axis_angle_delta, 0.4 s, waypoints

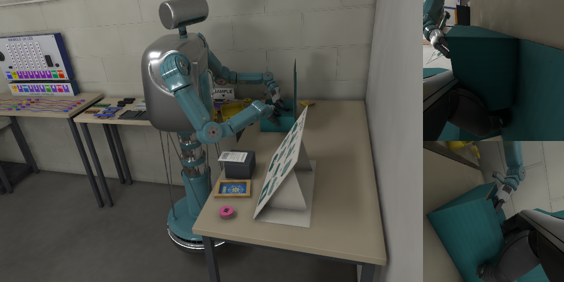R 477 36 56, 52 24 -82, 1 96 28, 37, tips 15 21 124, 21 74 125, 4 72 125. L 525 277 16, 67 -14 -73, 17 98 -4, 2, tips 14 -32 125, 20 -45 124, 4 -53 124. Base. Camera 462 -1526 811, -19 86 -47, 98 16 -12

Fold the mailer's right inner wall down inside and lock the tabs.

right position: 1.3 0.5 -1.1; rotation: -0.95 -0.29 0.12 4.4; gripper: 1.9; thumb: 0.0 1.2 -0.2; index: 0.0 -0.9 -0.1; middle: 0.0 -0.3 0.0
left position: -0.3 -0.3 -1.6; rotation: -0.48 -0.75 -0.46 2.6; gripper: 0.0; thumb: 0.6 -4.1 -2.0; index: -0.2 1.8 -1.1; middle: 0.1 1.0 -0.5
base: 0.0 0.0 0.0
